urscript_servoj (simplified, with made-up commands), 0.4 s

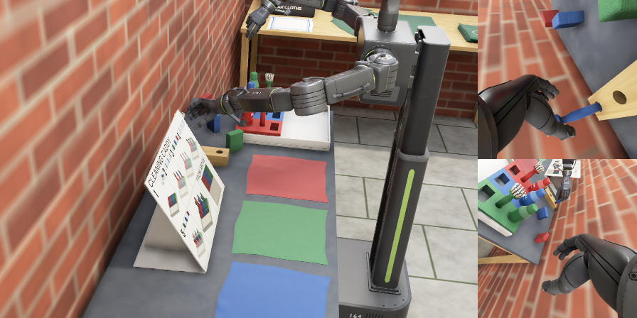R joints 91 76 -79 95 109 -61 -64, 545 -364 272, 40 -13 -91, 32 95 0, 50, tips 12 8 104, 20 71 106, 6 71 105, -8 34 55, -18 32 50. L joints 89 51 -110 95 20 -24 12, 662 226 137, 74 32 -59, -40 92 0, 65, tips 13 -1 104, 17 -78 106, 3 -78 105, -10 -79 102, -23 -77 91. Torso joints 761. Base. Camera 292 1920 996, 11 -86 -50, -99 -15 4
right: servoj([1.5844, 1.3257, -1.3760, 1.6548, 1.9040, -1.0733, -1.1098])
right: rq_move(96)
right: set_thumb([0.012, 0.008, 0.104])
right: set_index([0.020, 0.071, 0.106])
right: set_middle([0.006, 0.071, 0.105])
right: set_ring([-0.008, 0.034, 0.055])
right: set_little([-0.018, 0.032, 0.050])
left: servoj([1.5560, 0.8938, -1.9258, 1.6641, 0.3473, -0.4185, 0.2008])
left: rq_move(50)
left: set_thumb([0.013, -0.001, 0.104])
left: set_index([0.017, -0.078, 0.106])
left: set_middle([0.003, -0.078, 0.105])
left: set_ring([-0.010, -0.079, 0.102])
left: set_little([-0.023, -0.077, 0.091])
set_torso([0.761])
set_base([0.000, 0.000, 0.0000])

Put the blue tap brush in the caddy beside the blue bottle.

right: set_thumb([0.012, 0.007, 0.104])
right: set_middle([0.006, 0.071, 0.106])
right: set_little([-0.017, 0.032, 0.050])
left: servoj([1.5247, 0.8534, -1.9230, 1.5573, 0.3451, -0.3531, 0.1971])
left: rq_move(90)
left: set_thumb([0.013, -0.011, 0.104])
left: set_index([0.017, -0.072, 0.105])
left: set_middle([0.003, -0.072, 0.105])
left: set_ring([-0.010, -0.072, 0.102])
left: set_little([-0.023, -0.074, 0.091])
set_base([0.000, 0.000, 0.0001])
